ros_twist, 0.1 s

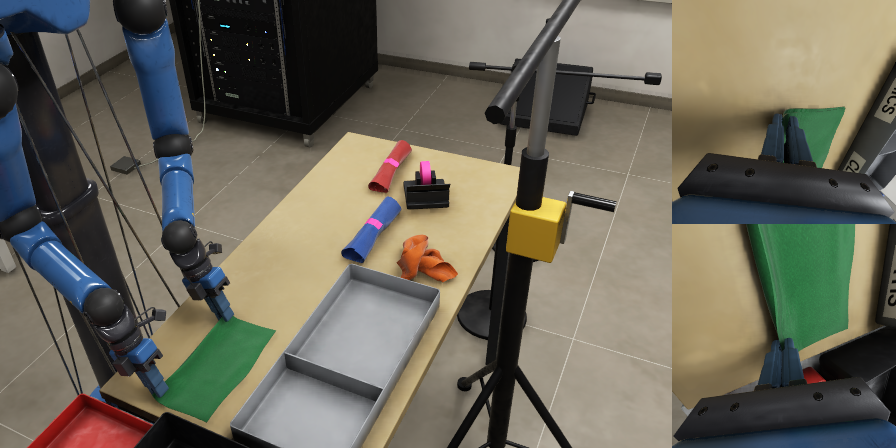R 355 -268 24, 38 0 -93, 93 0 38, 5. L 355 -24 24, 38 0 -93, 93 -1 38, 9. Base. Camera 1189 -912 1165, -40 69 -60, 89 46 -6

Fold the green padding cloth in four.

right_twist: {linear: {x: -0.008, y: 0.000, z: 0.042}, angular: {x: 0.00, y: 0.04, z: 0.00}}
right_gripper: {position: 0.023}
left_twist: {linear: {x: -0.004, y: 0.001, z: 0.057}, angular: {x: 0.00, y: 0.13, z: 0.00}}
left_gripper: {position: 0.026}
cmd_vel: {linear: {x: 0.000, y: 0.000}, angular: {z: 0.00}}
